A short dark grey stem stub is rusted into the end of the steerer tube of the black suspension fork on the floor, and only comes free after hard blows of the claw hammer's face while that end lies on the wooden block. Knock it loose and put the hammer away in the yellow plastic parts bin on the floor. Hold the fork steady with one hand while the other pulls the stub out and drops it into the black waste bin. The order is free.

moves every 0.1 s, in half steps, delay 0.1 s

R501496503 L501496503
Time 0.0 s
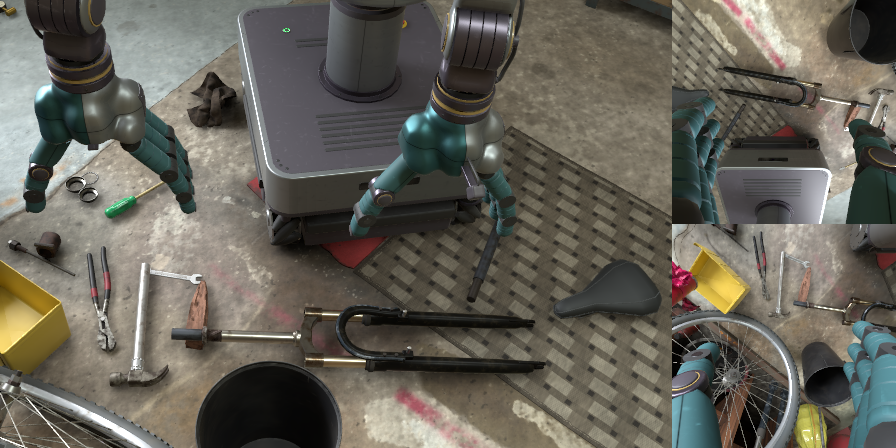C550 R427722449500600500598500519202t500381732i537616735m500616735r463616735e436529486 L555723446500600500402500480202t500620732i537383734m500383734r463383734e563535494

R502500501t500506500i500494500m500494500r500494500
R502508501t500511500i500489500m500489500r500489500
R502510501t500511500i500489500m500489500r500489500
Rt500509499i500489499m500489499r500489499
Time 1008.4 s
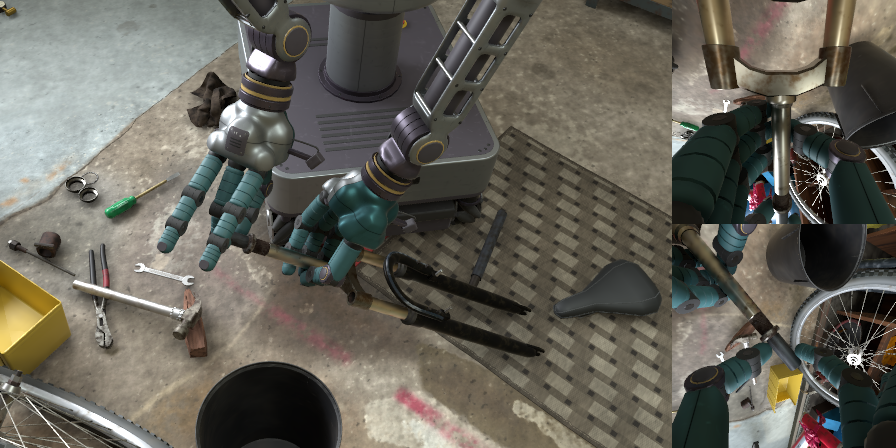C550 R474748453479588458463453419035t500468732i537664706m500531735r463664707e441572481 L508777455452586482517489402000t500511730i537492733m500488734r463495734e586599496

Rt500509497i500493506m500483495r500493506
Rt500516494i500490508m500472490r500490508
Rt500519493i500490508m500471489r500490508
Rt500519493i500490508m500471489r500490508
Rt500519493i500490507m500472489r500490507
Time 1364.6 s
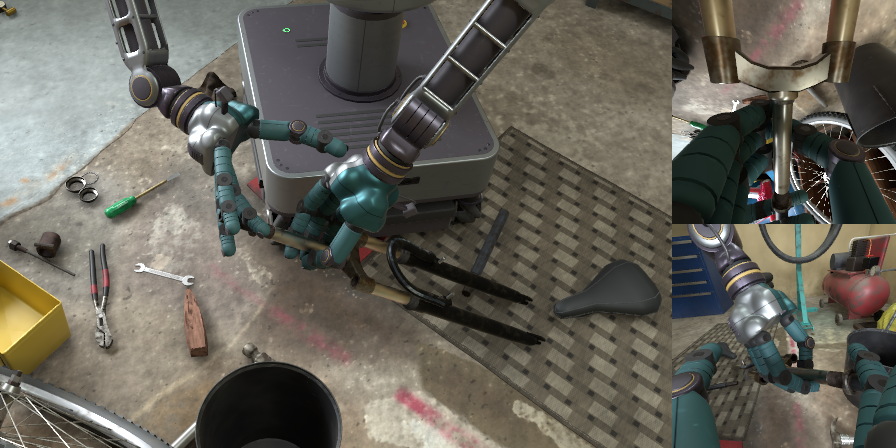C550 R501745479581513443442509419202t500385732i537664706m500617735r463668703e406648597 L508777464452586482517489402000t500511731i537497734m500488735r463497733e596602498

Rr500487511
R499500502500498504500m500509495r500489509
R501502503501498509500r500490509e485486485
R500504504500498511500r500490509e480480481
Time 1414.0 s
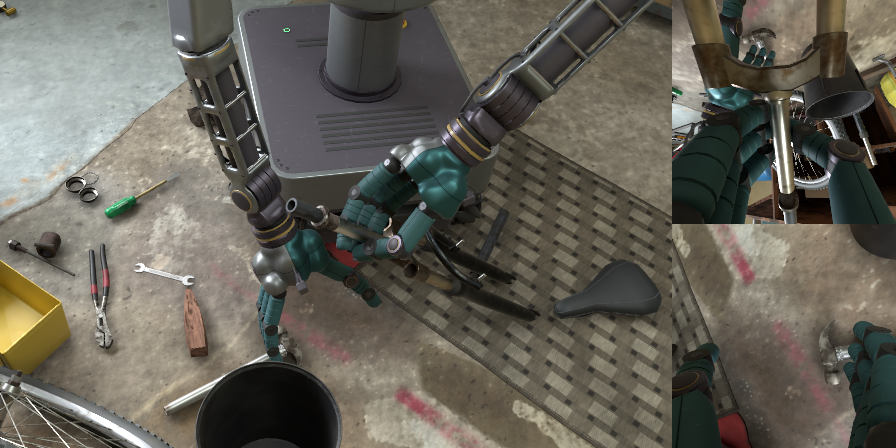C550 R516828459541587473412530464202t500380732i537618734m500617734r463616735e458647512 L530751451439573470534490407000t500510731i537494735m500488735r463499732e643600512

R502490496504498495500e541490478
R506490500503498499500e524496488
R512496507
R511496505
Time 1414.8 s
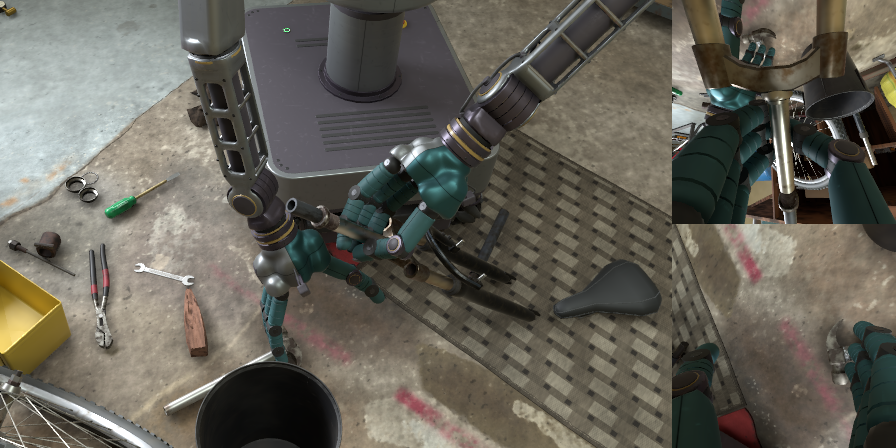C550 R519827460544587476413534464202t500380732i537618734m500617734r463619734e464645508 L530751451439573470534490407000t500510731i537494734m500488735r463499732e643600512

R510496513r500497501
R509496515r500496502
R508496516r500495502
R507498516r500494502
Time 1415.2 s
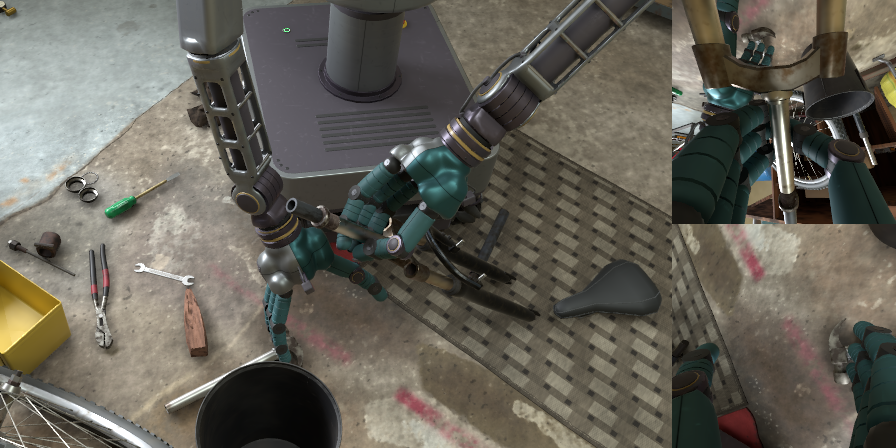C550 R520827461544587476413534463202t500380732i537618734m500617734r463620733e462645509 L530751451439573470534490407000t500510731i537494734m500488735r463499732e643600512

R507498516r500493502
R508496516r500494502
R508496516r500494503
R508496516r500494503
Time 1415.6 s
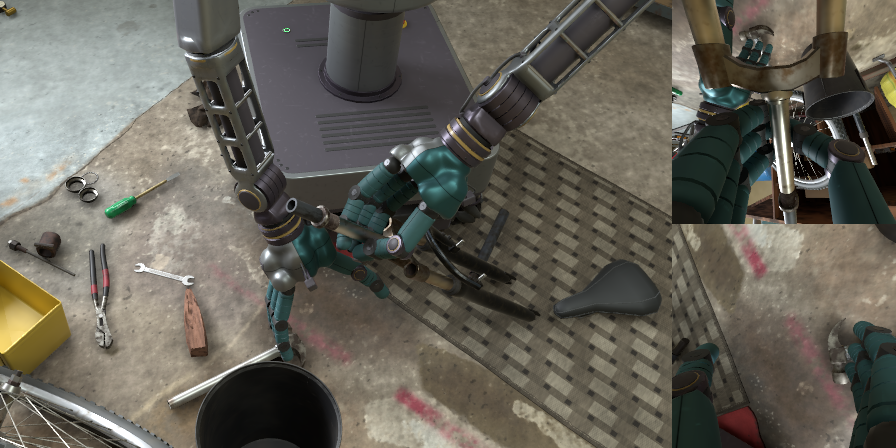C550 R521828463543587476413533463202t500380731i537618734m500617734r463618734e460646510 L530751451439573470534490407000t500510731i537494734m500488735r463499732e643600512

R508496516
R510496519
R510498519 Li500508497
R509498521r500494502
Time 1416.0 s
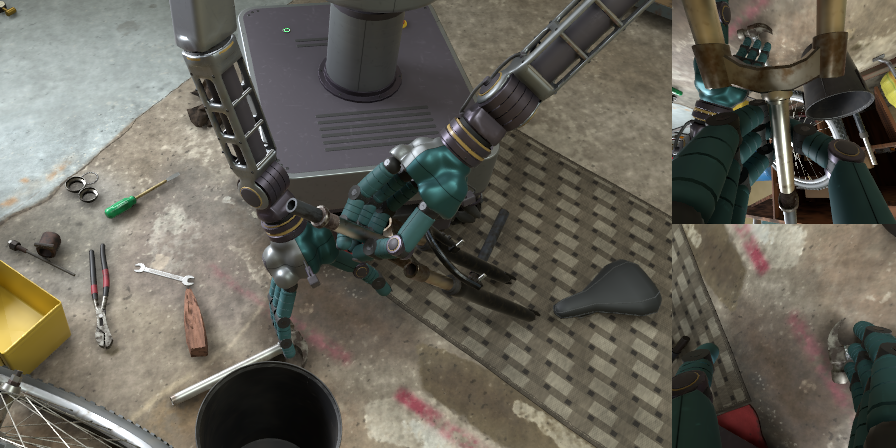C550 R522828465543587476413532463202t500380731i537618734m500617734r463617734e458647512 L530751451439573470534490407000t500510731i537494734m500488735r463499732e643600512

R509496521
R510496523 Li500509496
R511496522e507502499 Lm500513495
R510496523e510500496
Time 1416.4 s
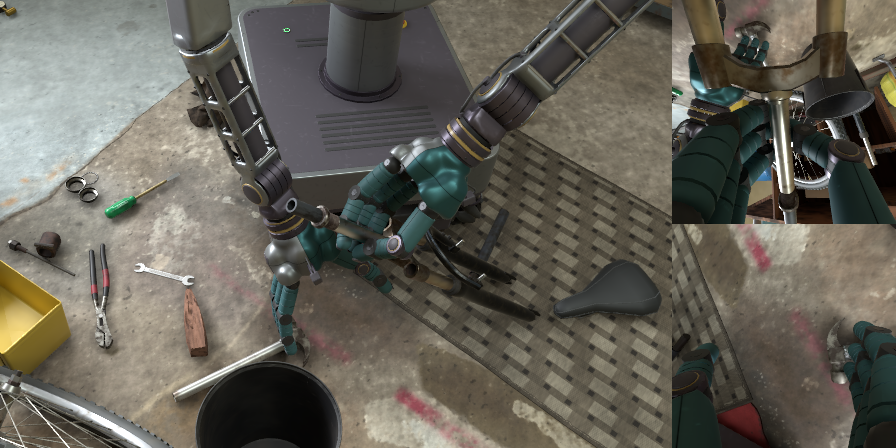C550 R523828467542587477413532462202t500380731i537618734m500617734r463617735e455648515 L530751451439574470534490407000t500510731i537494735m500488735r463499732e643600512

R510496523e511500494
R511498526e511500494
R510496523e512498492
Re513496490
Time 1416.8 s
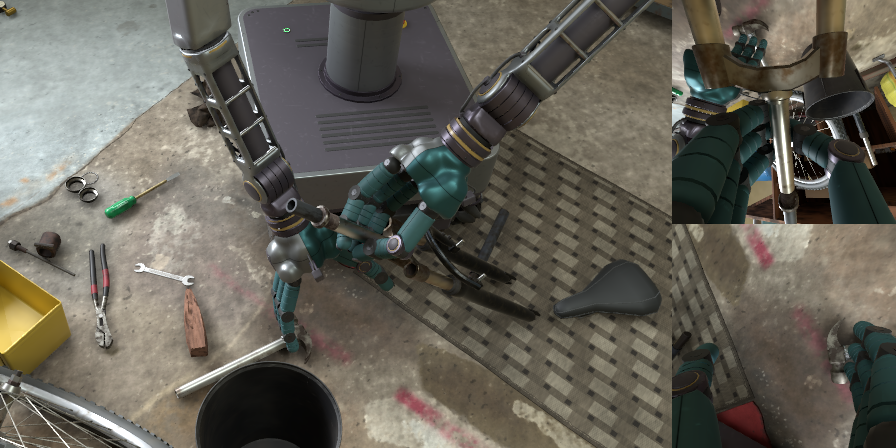C550 R524829469542587476413532462202t500380731i537618734m500617734r463617734e454649516 L530751451439574470534490407000t500510731i537494735m500488735r463499732e643600512

hold
hold
R511494532r500494503e504498495
R515494547m500501500e499498497
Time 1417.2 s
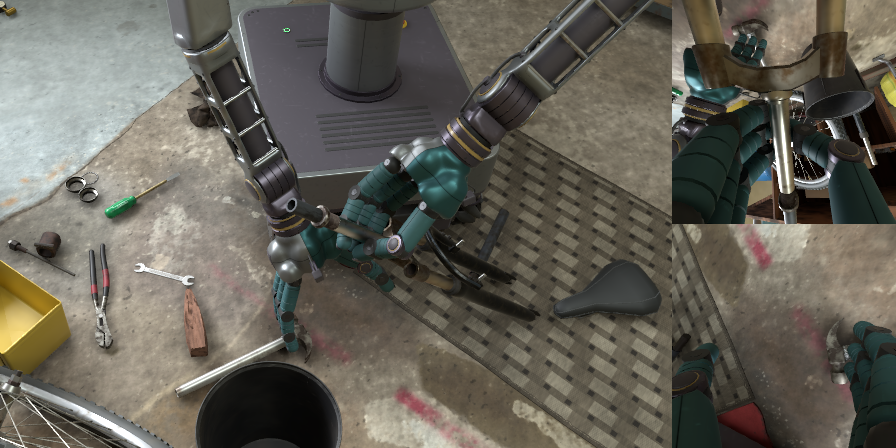C550 R524829469542588476412532464202t500380731i537618734m500616735r463617734e455649516 L530751451439573470534490407000t500510731i537494735m500488735r463499732e643600512

R519494564m500502500e505494487
R522494578e508488480
R521482569508512486500r500492502e478494502
R515480563
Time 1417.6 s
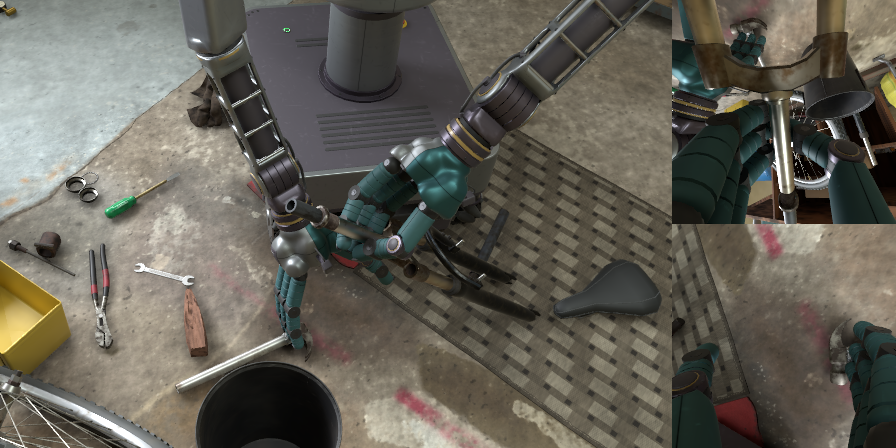C550 R525830474541588475416526453202t500380731i537618734m500618734r463618735e462647511 L530751451439573470534490407000t500510731i537494735m500488735r463499732e643600512

R512484555m500499500
R513490553r500498501
R514492549
R512494546r500499500
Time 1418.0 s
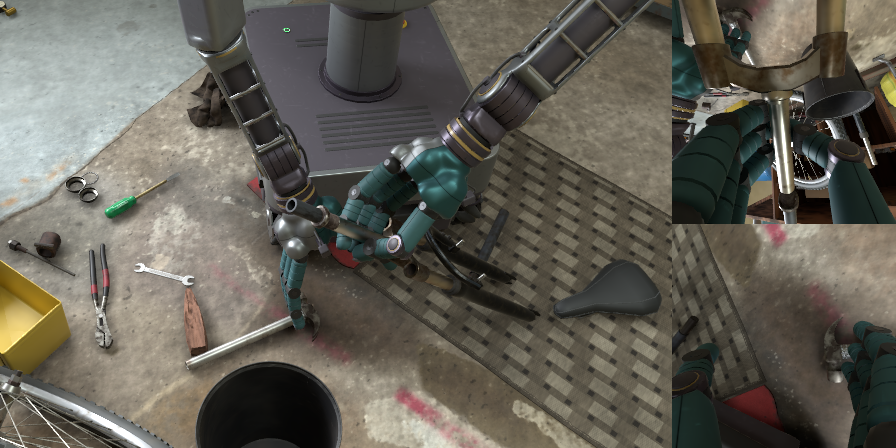C550 R527829484542587475413531463202t500380732i537618734m500616735r463613736e460646510 L530751451439573470534490407000t500510731i537494735m500488735r463499732e643600512

R508494538r500499500
R505496524
Rr500499501
R503496503
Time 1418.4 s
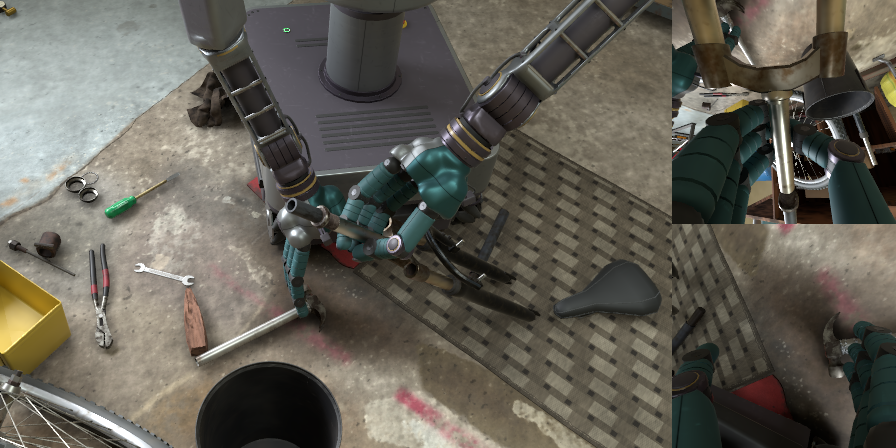C550 R528828491543587476413533463202t500380732i537618734m500617735r463616735e459646510 L530751451439573470534490407000t500510731i537494735m500488735r463499732e643600512

hold
Lr500506497
hold
R500494500
R496492498
R490474492
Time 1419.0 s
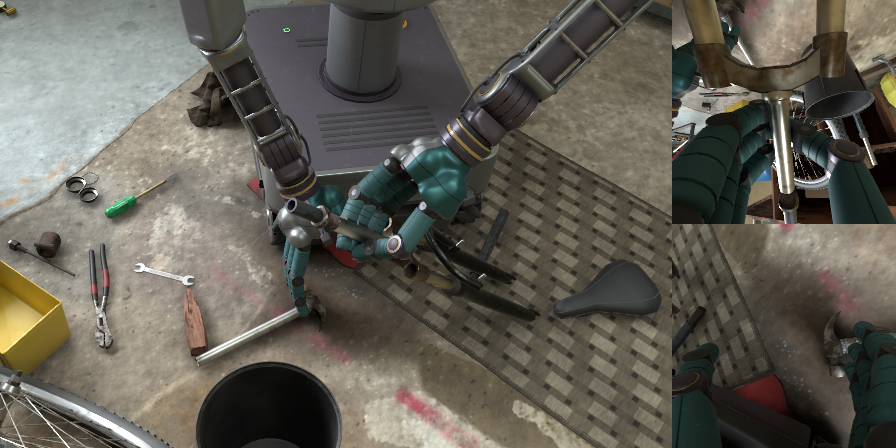C550 R528828491543587476413533463202t500380732i537618734m500617735r463617735e459646510 L530751451439573470534490407000t500510731i537494735m500488735r463499732e643600512

R483442484e470456468
R466436471r500500499e461446464
R446460458497500501500r500502499e451464487
R430488450497500501500e443492518
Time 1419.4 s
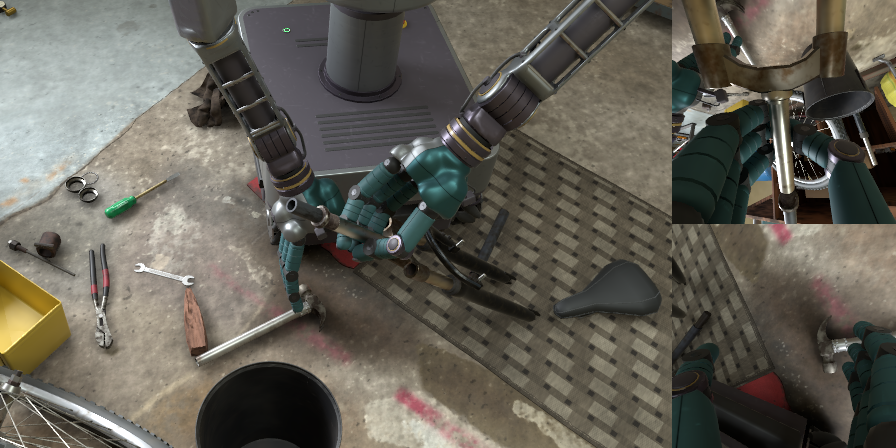C550 R524820488543587476413533464202t500380732i537618734m500617735r463614736e455638504 L530751451439574470534490406000t500510731i537494735m500488735r463499732e643600512

R417500444497502501500e437504533
R411502442497502503500e439508538
R411504444496502505500
R418506447494502504500
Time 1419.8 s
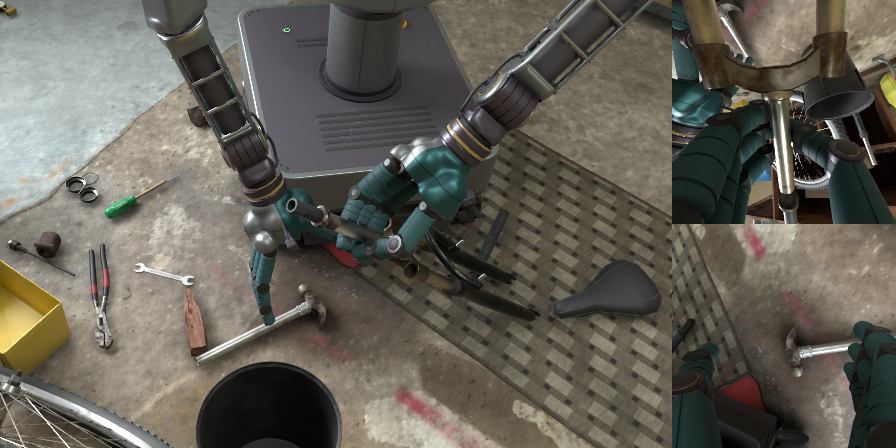C550 R508820477541587474412531464202t500380732i537617734m500617735r463617735e444636508 L530751451439574470534490407000t500510731i537494735m500488735r463499732e643599512

R428510453
R446522467497502503500
R470534479
R491540490
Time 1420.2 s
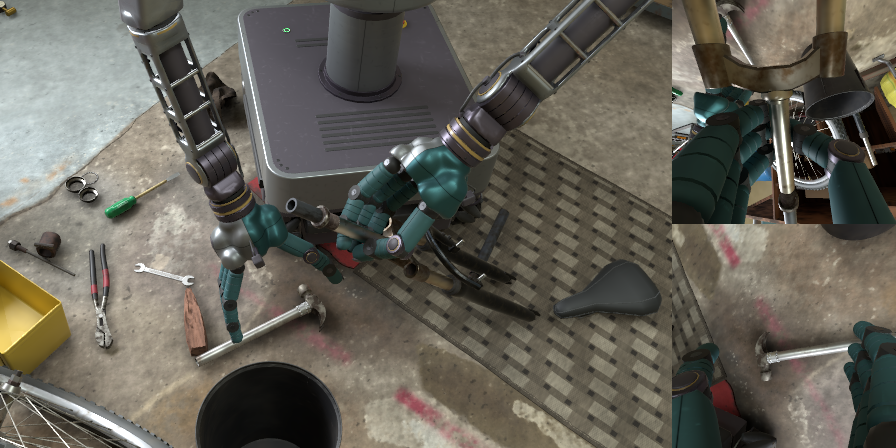C550 R494823467540587472411529464202t500380732i537618734m500617735r463617735e440639512 L530751451439574470534490407000t500510731i537494735m500488735r463499732e643599512

R498538495
R501526492
R505514487
R513502479
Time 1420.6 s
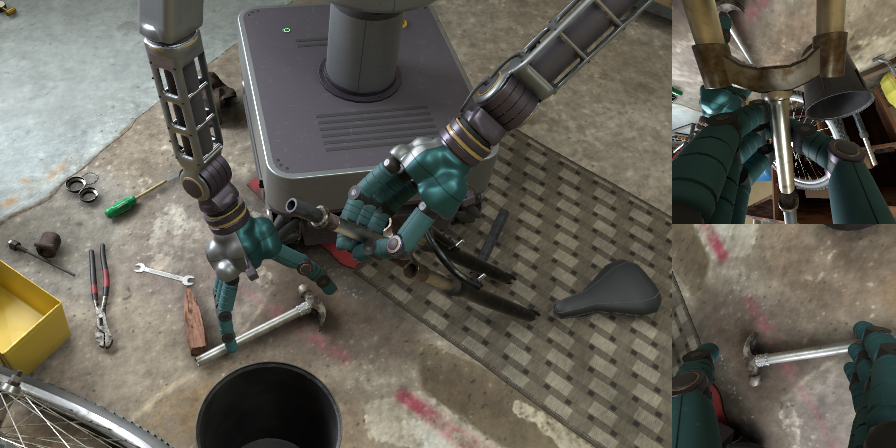C550 R492830466540587472411530464202t500380732i537618734m500617735r463617735e450645514 L530751451439574470534490407000t500510731i537494735m500488735r463499732e643599512

R516498476
R519496475
R522496477
R522494477
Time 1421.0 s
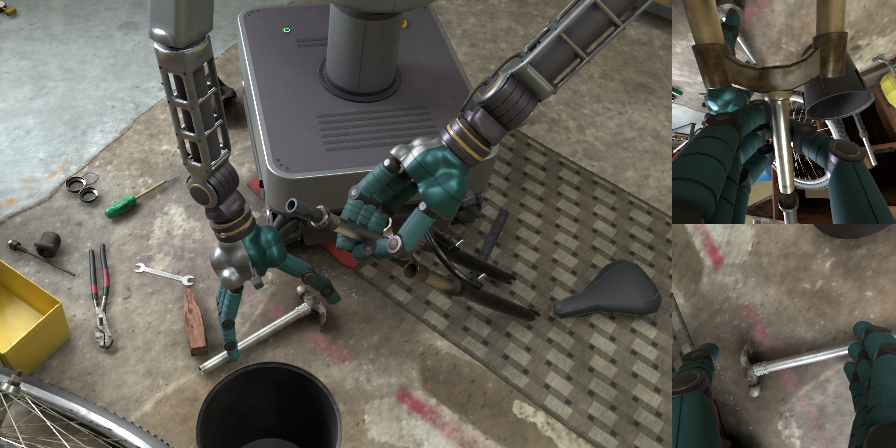C550 R495831461538588471411528465202t500380732i537618734m500617734r463617735e454646513 L530751451439574470534490407000t500510731i537494735m500488735r463499732e643599512

R522494479e523510503
R516494481e504512512
R511494489e499512513
R502486501499500497500m500497501e487500505
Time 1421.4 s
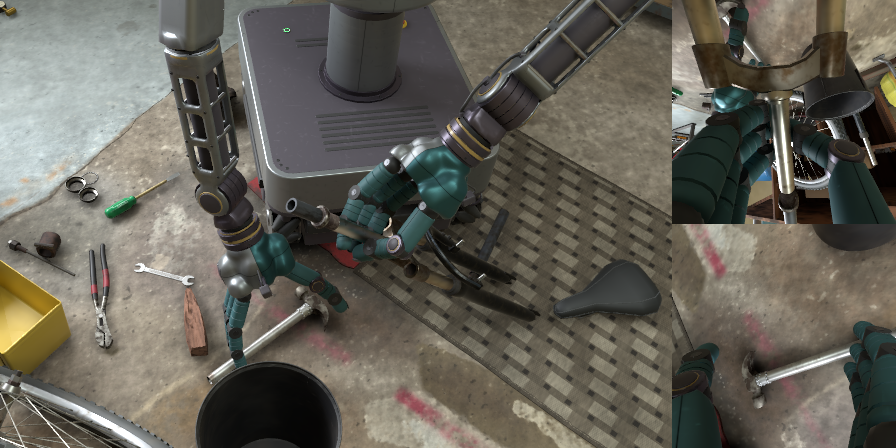C550 R499831457538588472410527465202t500380732i537617734m500619734r463617735e457647513 L530751451439574470534490407000t500510731i537494735m500488735r463499732e643599512

R496466509
R502450516
R522442520502500494500
R553450528505498489500m500501500
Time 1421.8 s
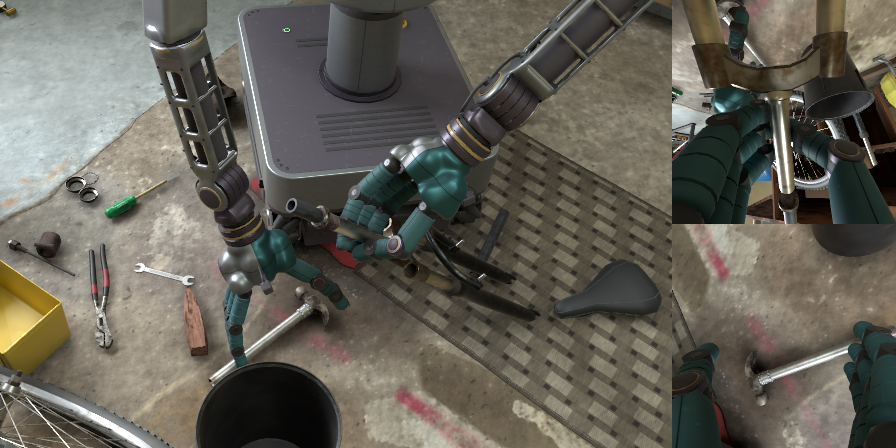C550 R498826457537588471410526465202t500380732i537617734m500616734r463617735e447644514 L530751451439574470534490406000t500510731i537494735m500488735r463499732e643599512

R580464533505496487500
R597476538507496488500
R602480535507496488500m500499500
R596482530507496488500
